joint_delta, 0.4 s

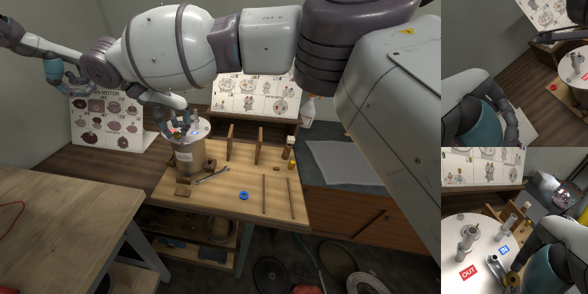R joints 136 -9 -100 81 89 -112 148, 652 246 258, 0 1 -100, 45 -89 -1, 15, tips 22 33 154, 23 80 155, 9 56 87. L joints 148 87 -97 109 91 -74 12, 633 514 371, 0 0 -100, -98 19 0, 0, tips 24 -48 133, 28 -65 135, 9 -55 85. Torso joints 414. Base. Head 11 40. Camera 228 16 575, 76 14 -64, 19 -98 0

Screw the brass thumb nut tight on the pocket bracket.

R500500500500500500500493t481506500i519494500m500500499 Lt501498500i500501499m500500500 B500500500
